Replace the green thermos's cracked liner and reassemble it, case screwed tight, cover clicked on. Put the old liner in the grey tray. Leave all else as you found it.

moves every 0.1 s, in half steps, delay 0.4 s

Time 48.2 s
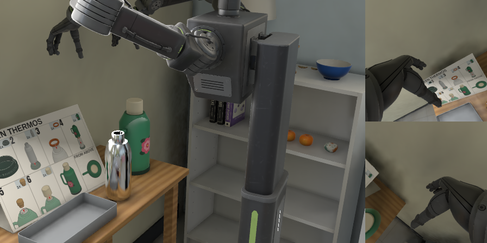C521 R451594698500600500408500539081t513490603i518589604m503590605r489590602l476588586e535543732 L417583606500600500592500461081t513510603i519411604m505410605r491456588l480446589e457538522

Lr500500499
Ri501500500r500493501l500499501
Rm501500500r500468497l501483506
Ri502500500m502500500r501447475l505457499
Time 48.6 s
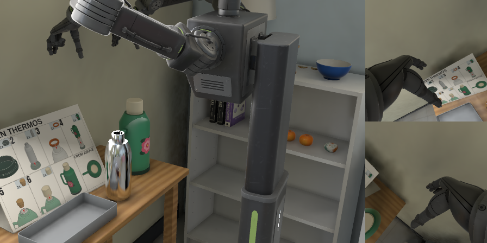C521 R451594698500600500408500539081t513490603i518589604m503590605r489590602l476588586e535543732 L417583606500600500592500461081t513511603i520411604m505410605r492466556l482467551e457538522

Rr502456458l506448476
Rr501479463l504467460
Rr501497481l501490468
Rr500500495
Rr500500498
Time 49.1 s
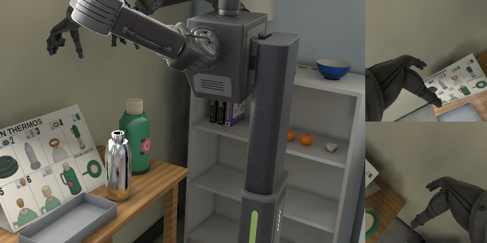C521 R451594698500600500408500539081t513490603i519589604m505590605r491543588l480554589e535543732 L417583606500600500592500461081t513511603i520411604m505410605r492466556l482467551e457538522

Rr500500496l500500498 L511506510500504500500t500495501i500504501m500505500
Rr500501497 L523516528500510500500t500490503i500508502m500505501r500500499l501500499
Rr500500498 L539532551500518500500t500499500i500503501m500501500
L552546572500526500500t500501500m500501500
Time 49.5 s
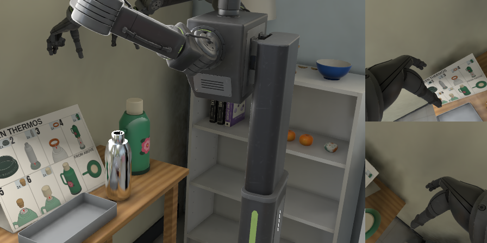C521 R451594698500600500408500539081t513489603i520589604m505590605r491533559l482533552e535543732 L417583606500600500592500461081t513511603i520411604m505410605r492466556l482467551e457538522

L564556588500530500500t500502500e466488565
L569560595500532500500r500500501e463488579
L572562596502534500500e463492587
L572562596502536500500e462500593
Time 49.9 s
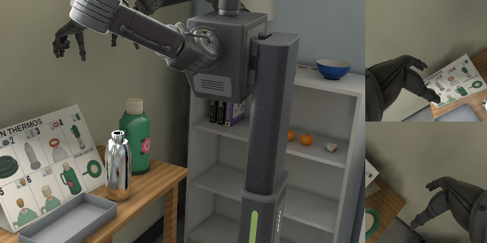C521 R451594698500600500408500539081t513489603i520589604m505590605r491534556l482533550e535543732 L421586612500600500589500455078t513505605i520416606m505414606r492466555l482467550e455538525

L572564596502536500500e464506599
L572564596502536500500e467512604
L572564598502534500500
L572562598502534500500
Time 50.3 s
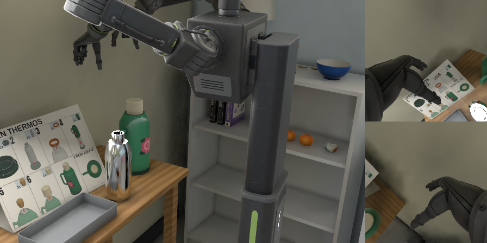C521 R451594698500600500408500539081t513489603i520589604m505590605r491533556l482533550e535543732 L432596628500600499579500439079t513506605i520415606m505415605r492466556l483467550e449536537

L572562596502534500500
L572564596502536500500e485540610
L570562597502536500500e493542612
L569562595502534500500e502544613
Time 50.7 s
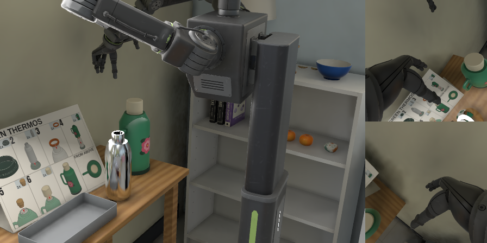C521 R451594698500600500408500539081t513489603i520589604m505590605r491533556l482533550e535543732 L442606642500600499567500426079t513506605i520415606m505415605r492466556l483467550e443537555

L560560580502530500500
L544560557502522500500
L526548533
L511530514
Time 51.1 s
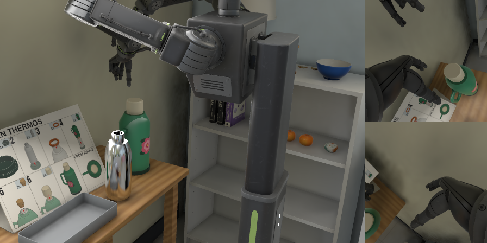C521 R451594698500600500408500539081t513489603i520589604m505590605r491533556l482533550e535543732 L455618661500600499548499412079t513506605i520415606m505415605r492466556l483467550e441542574

hold
L501502498
hold
hold
